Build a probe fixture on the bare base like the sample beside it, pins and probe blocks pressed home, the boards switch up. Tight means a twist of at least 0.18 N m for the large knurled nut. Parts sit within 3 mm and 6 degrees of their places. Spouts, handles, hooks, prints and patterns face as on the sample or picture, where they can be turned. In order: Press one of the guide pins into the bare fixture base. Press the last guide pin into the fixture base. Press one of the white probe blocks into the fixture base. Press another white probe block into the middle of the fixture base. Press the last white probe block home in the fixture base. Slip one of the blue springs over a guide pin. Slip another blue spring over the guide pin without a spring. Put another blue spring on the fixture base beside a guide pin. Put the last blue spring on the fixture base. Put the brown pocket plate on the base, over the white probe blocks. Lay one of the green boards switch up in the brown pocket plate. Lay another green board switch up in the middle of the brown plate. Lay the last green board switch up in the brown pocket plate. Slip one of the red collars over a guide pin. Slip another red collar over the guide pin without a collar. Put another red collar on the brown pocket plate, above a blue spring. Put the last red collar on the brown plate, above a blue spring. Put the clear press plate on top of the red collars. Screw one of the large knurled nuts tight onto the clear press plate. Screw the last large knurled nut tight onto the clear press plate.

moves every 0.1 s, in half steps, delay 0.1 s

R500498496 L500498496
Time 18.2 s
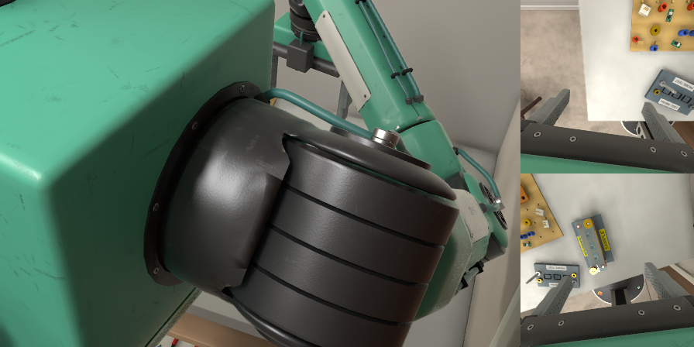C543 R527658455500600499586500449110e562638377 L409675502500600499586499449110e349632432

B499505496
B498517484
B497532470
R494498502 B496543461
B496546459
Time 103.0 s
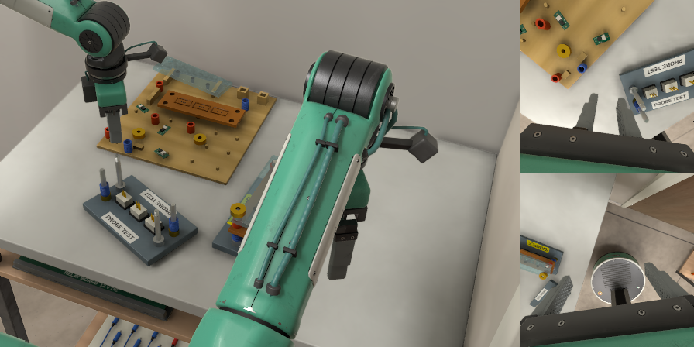C543 R530658389499600499516500401110e492638312 L445706493499600498527499404029e360618512

L506550562
L502544528
L498526506
hold
hold
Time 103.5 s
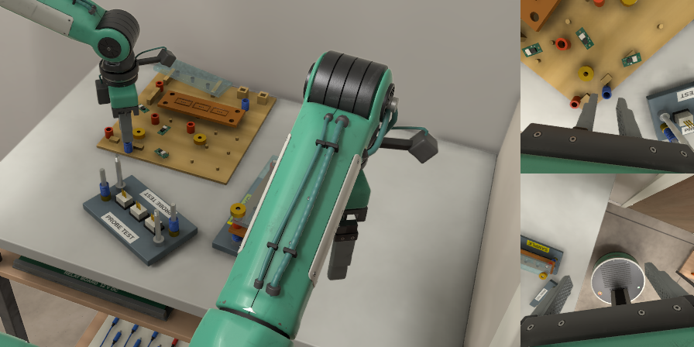C543 R530658389499600499516500401110e492638312 L447717505499600499527499404029e363622511

hold
L500518498502500500500
L500538500
L498538498
L498526498
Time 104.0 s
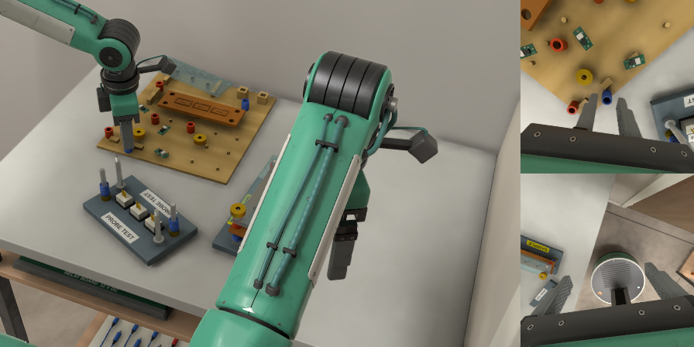C543 R530658388499600499516500401110e492638312 L447722505499600499527500404029e363625510

L498514496
hold
hold
L498498500500500500497
L498498500500500500497
L500496498502500500497
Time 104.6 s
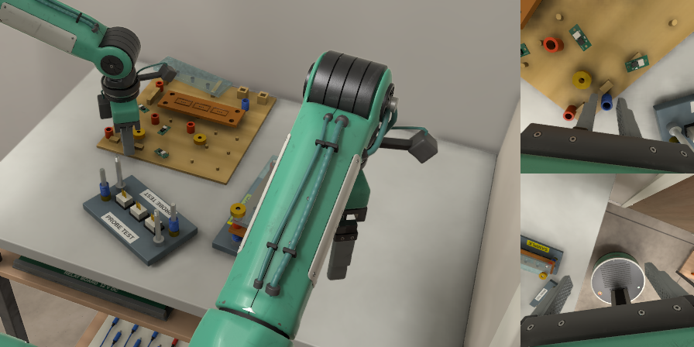C543 R530658388499600499516500401110e492638312 L447726505499600499527500404029e364628508

hold
L498498498500500500497
L498498498
L498498498500500500497
hold
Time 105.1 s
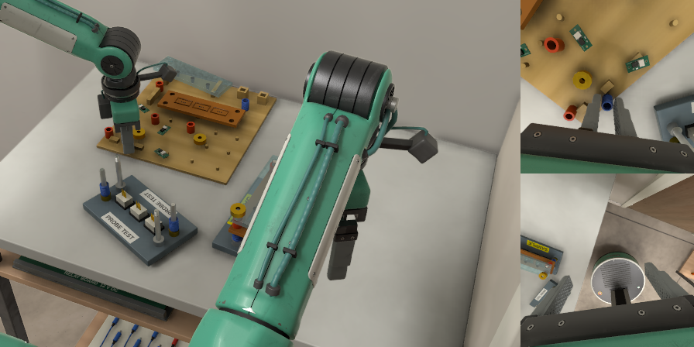C543 R530658388499600499516500401110e492638312 L447726505499600500527500404020e364628508

L498498498500500500497
hold
L498498498500500500497
hold
L500498498500500500497
L500498498500500500497
L498498498500500500497
L498498498500500500497
L498498498500500500497
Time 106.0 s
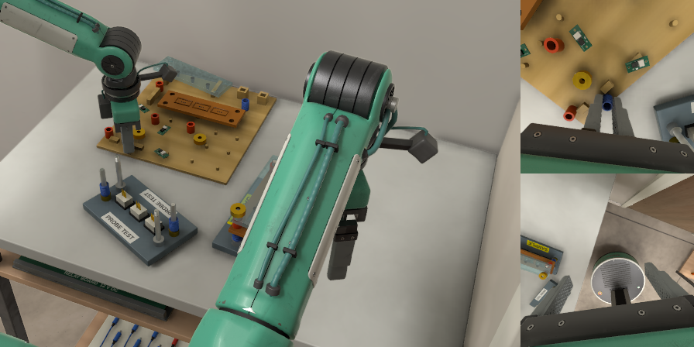C543 R530658388499600499516500401110e492638312 L447726505499600499527500404015e364628508

L498494498500500500497
L500474494502500500497
L503454486502500498497
L515446451500500500497
L529448412498500500497
L539450389500500500497
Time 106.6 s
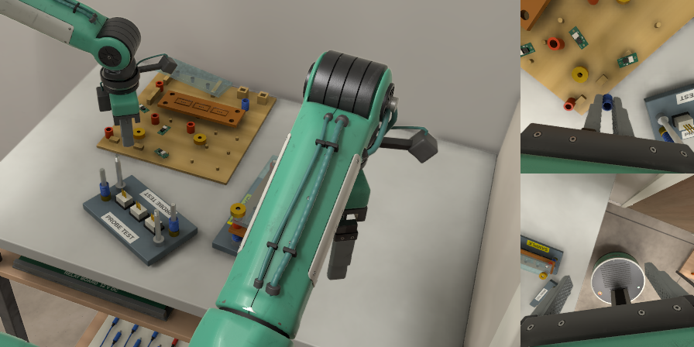C543 R529658389499600499516499401110e492638312 L448718501499600500527500404015e364625510

L541452383500500500497
L541454383500500500497
L541456381498500500497
L541456381498500500497
L541458385500500500497
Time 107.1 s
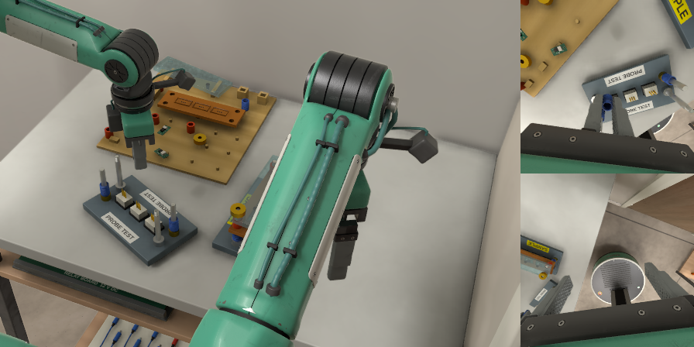C543 R530658388499600499516500401110e492638312 L459705470499600500527500404015e373638503

L539462389500498500497
L534470402498498500497
L520494435498500500497
L508518469500502500497
L500518492500500500497
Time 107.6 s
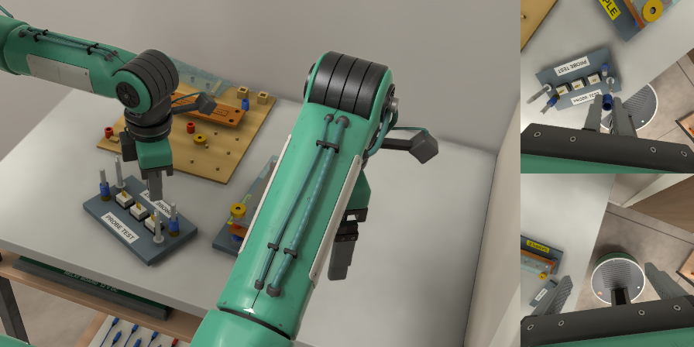C543 R530658388499600499516500401110e492638312 L469698444499600499527500404015e388654491

L498506498500500500497
L498500498500500498497
L500498498500500498497
L500498498500500500497
L498498498500500500497
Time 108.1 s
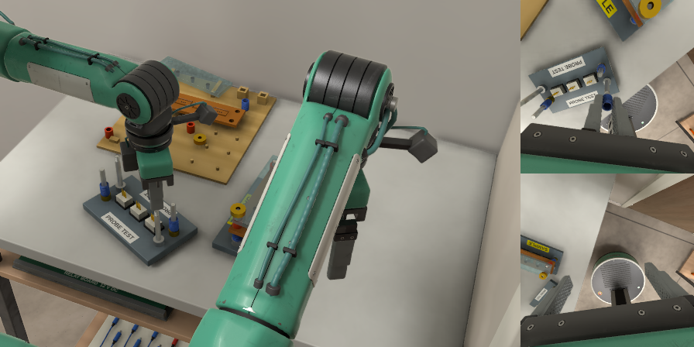C543 R530658389499600499516500401110e492638312 L469701444499600499527500404015e388654490

L498504498498500500497
L498512498498500502497
L498516498498500502497
L498514498500500500497
L498518498500500500497
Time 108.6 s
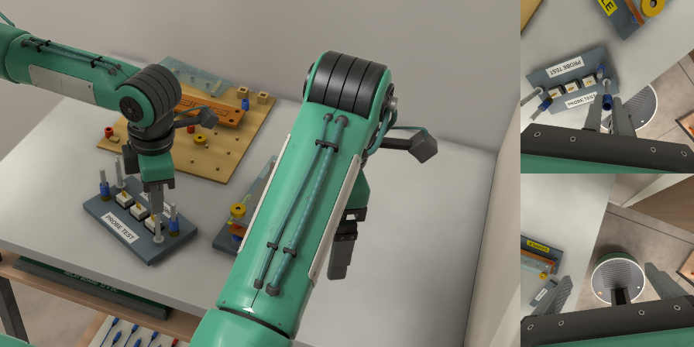C543 R530658389499600499516500401110e492638312 L469703444498600498527499404015e388655489

L498524498500500500497
L498536498500500500497
L498546498502500498497
L498550498
L498548498500500500500
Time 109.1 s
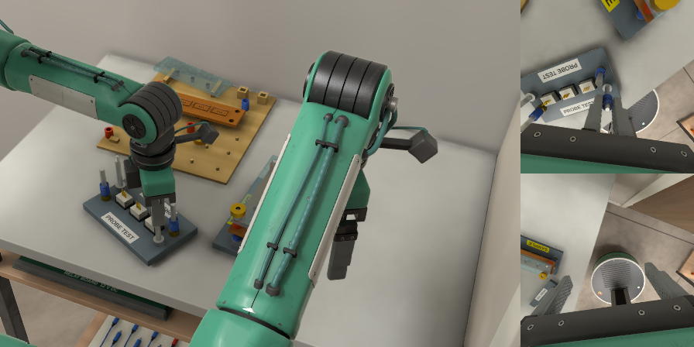C543 R530658389499600499516500401110e492638312 L469712444498600498527499404015e387656488

L498536498
L500522498500500500497
L500508498500500500497
L498500498500500498497
L498500498
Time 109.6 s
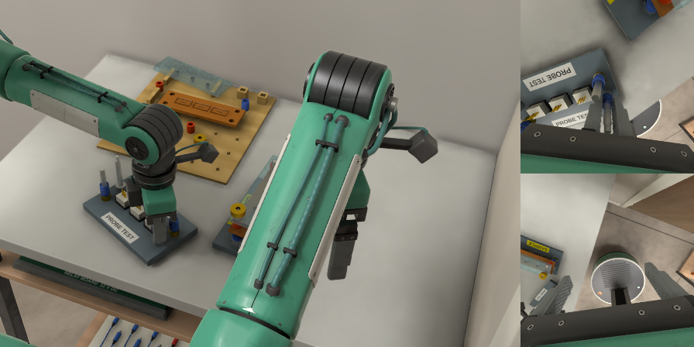C543 R530658388499600499516500401110e492638312 L469720444498600498527499404015e386657486

hold
L498500498500500502510
L498500498500500502508
hold
hold
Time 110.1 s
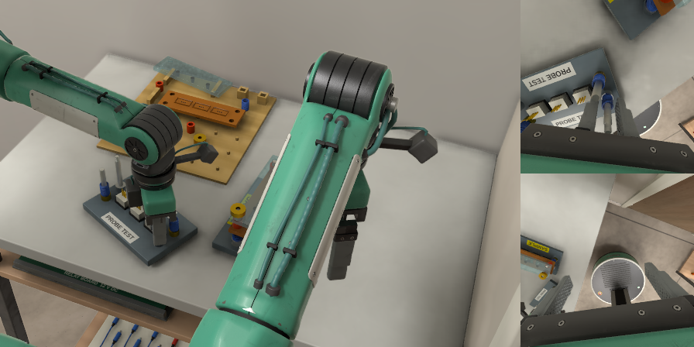C543 R530658389499600499516500401110e492638312 L469720444498600498527499404025e386657486

hold
hold
L500476498
L500450498
L498430498
L500422504
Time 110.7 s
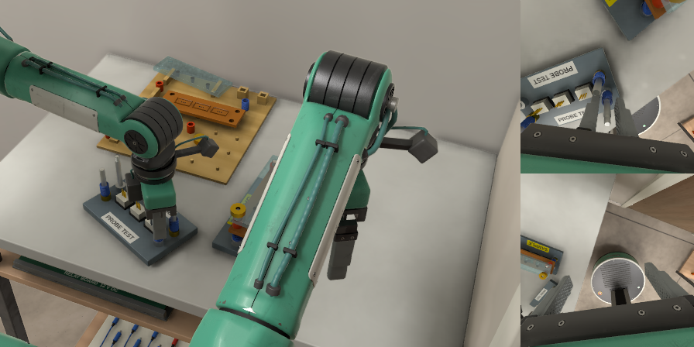C543 R530658389499600499516500401110e492638312 L469715444498600498527499404023e386656487

L510428527502502500500
L519444557502506500500
L529474588500508500500
L537502608500508500500
L539516616500508500500
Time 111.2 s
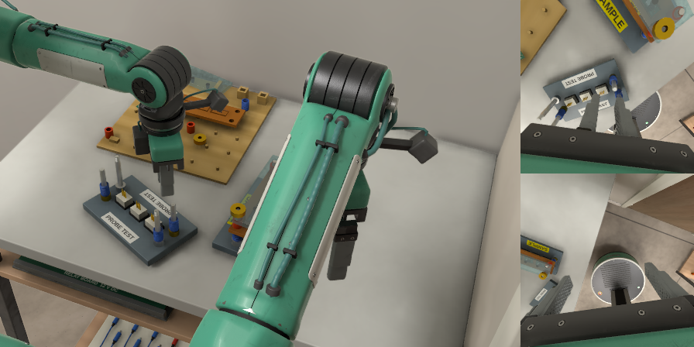C543 R530658388499600499516500401110e492638312 L473700455499600499524499403023e389650495

L539516616502510500500
L537516614502510498500
L537516614502508498500
L539516616502508500500
L539516616502508500500
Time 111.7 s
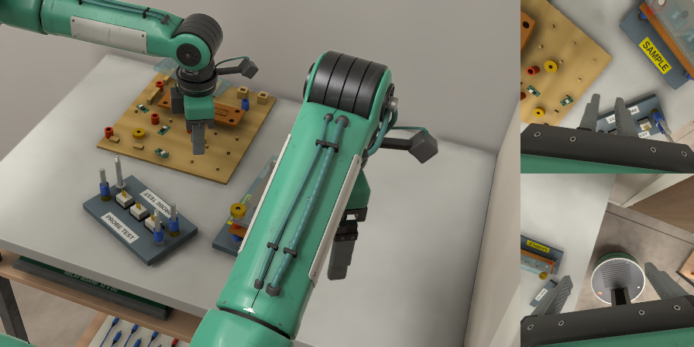C543 R530658388499600499516500401110e492638312 L484705487499600499516499401023e393641504

L539516616502508498500
L537516616502508498500
L537516614502510500500
L539516612502510500500
L539518610502508500500
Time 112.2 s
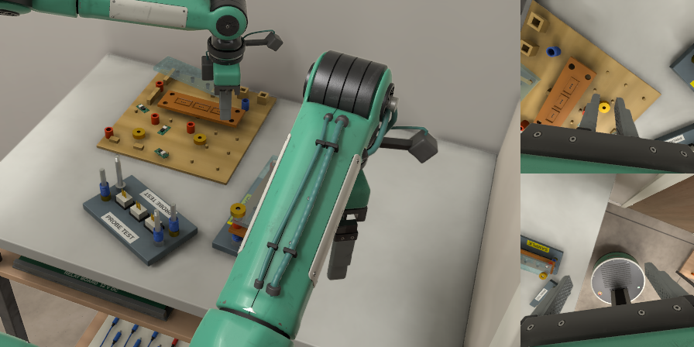C543 R530658389499600499516500401110e492638312 L495711518499600499507499400023e405638506

L534520598502508498500
L524522571502508498500
L513520543
L505512516
L500502502
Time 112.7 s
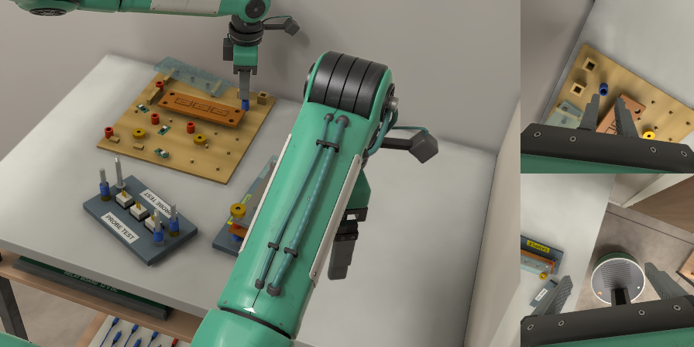C543 R530658389499600499516499401110e492638312 L504717542500600499501499400023e422636503

hold
L498498496502500500500
hold
L500500496
L502516498
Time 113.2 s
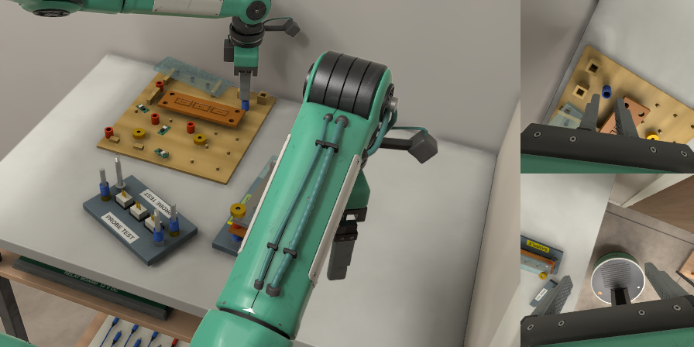C543 R530658388499600499516500401110e492638312 L504718542500600500501500400023e423636503

L504534500498500500500
L502536498
L500526496
L496512498
hold
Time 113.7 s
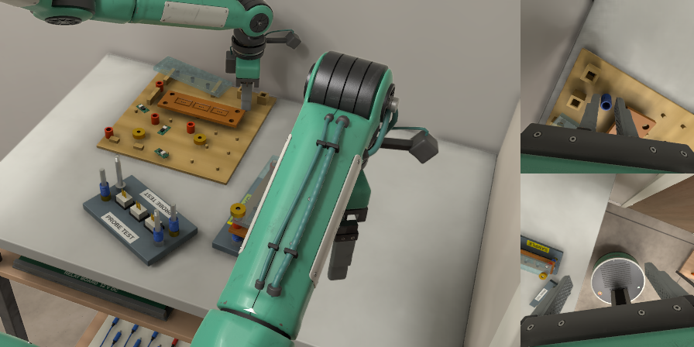C543 R530658389499600499516500401110e492638312 L505725542499600499501499400023e428637500

hold
L498496496502500500497
L500496496502500500497
L498496498500500500497
L498496498
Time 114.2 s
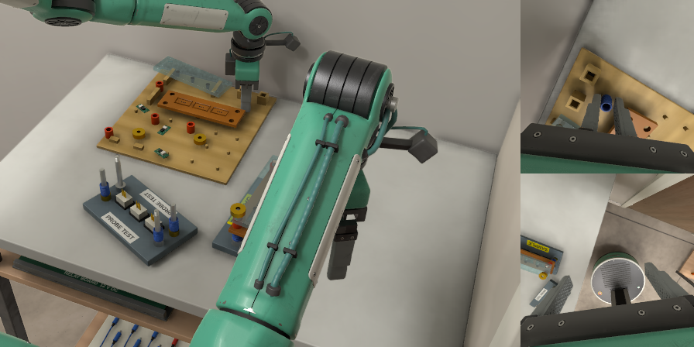C543 R530658389499600499516500401110e492638312 L505726542499600500501500400020e428638499

L498496496500500500497
hold
L498498498500500500497
hold
L498496496500500500497
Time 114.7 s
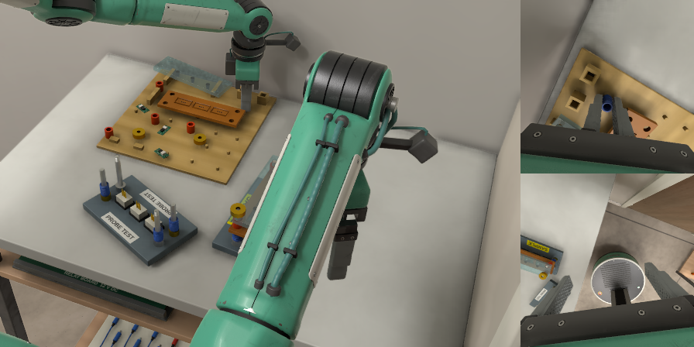C543 R530658388499600499516500401110e492638312 L505726542499600500501500400016e428637499

L498496496500500500497
L498496498500500500497
L498496498500500500497
L498496496500500500497
L498496496502500500497
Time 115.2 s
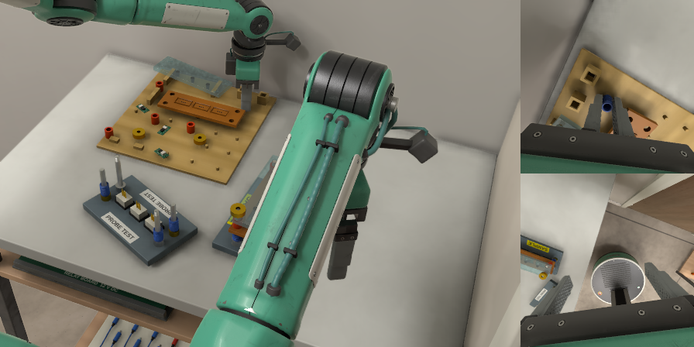C543 R530658389499600499516500401110e492638312 L505726542499600499501499400016e429637499

L498498498502500500497
L498486498500500500497
L498464498
L485444485500500498497
L463436458500500498497
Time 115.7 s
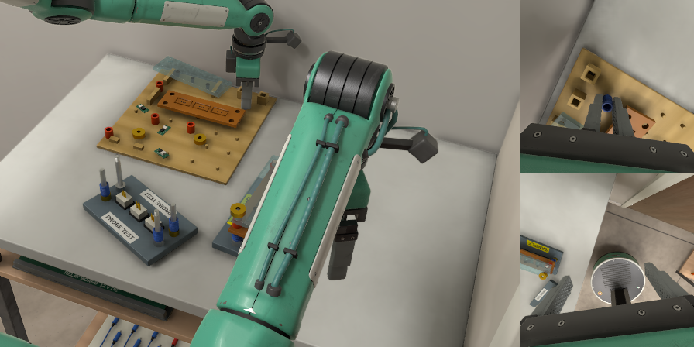C543 R530658389499600499516500401110e492638312 L505723542499600500501500400016e427637501

L440442431500500500497
L427454414500500500497
L420466405498500500497
L420470403498500500497
L420472401498500500497
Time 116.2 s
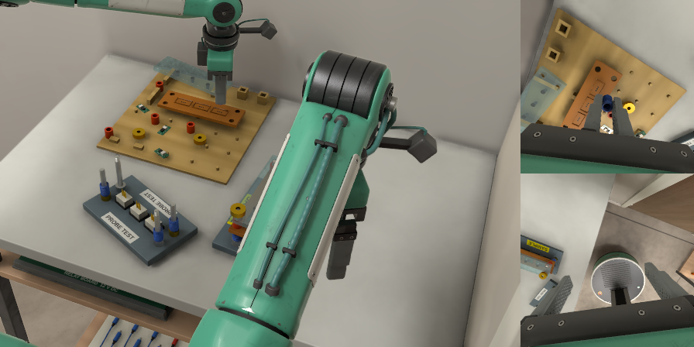C543 R529658388499600499516500401110e492638312 L490710525500600500501500400016e399635509

L420472401498500502497
L418470403498500502497
L418470405498500500497
L418472403498500500497
L420472403500500500497
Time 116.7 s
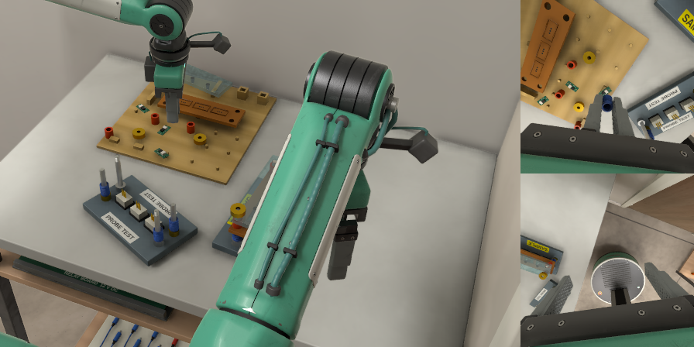C543 R530658389499600499516500401110e492638312 L468702500500600500501500400016e378626513

L422474406500498500497
L427480412498498502497
L446494435498500502497
L470516464498500500497
L489524487500500500500
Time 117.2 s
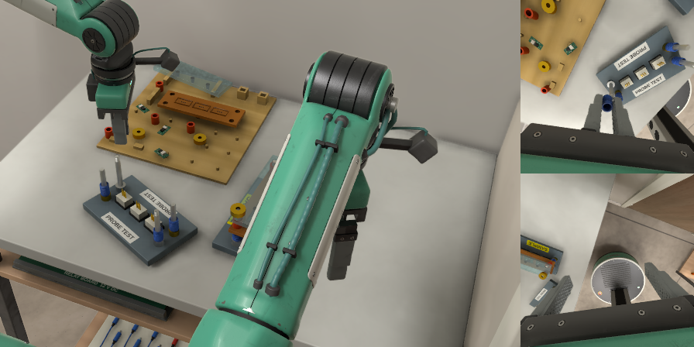C543 R529658388499600499516500401110e492638312 L449697478499600500501500400016e367620514

L498514498500500500497
L498502498500500500497
L498498498500500500497
L498496496500500500497
L498500496500500500497
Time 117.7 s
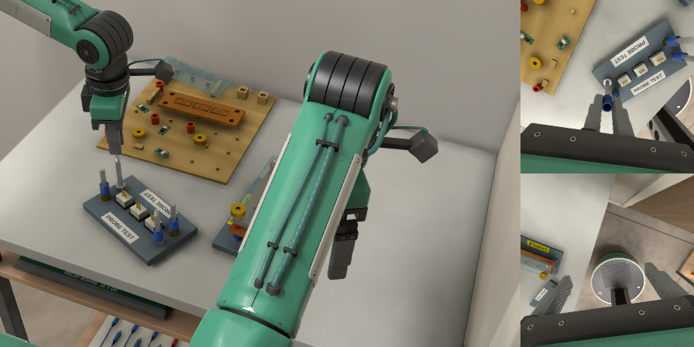C543 R530658389499600499516500401110e492638312 L448701476499600499501499400016e366622512

L496508496500500500497
L498514496500500500497
L498514498500500500497
L498514498500500500497
L498520498500500500497
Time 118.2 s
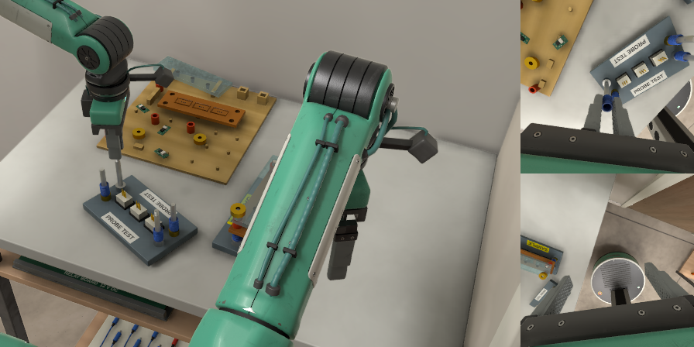C543 R530658389499600499516500401110e492638312 L448703476499600499501499400016e365623511

L498530498502500500497
L498542498502500500497
L498548498500500500500
L498550498500500500497
L498544498500500500497
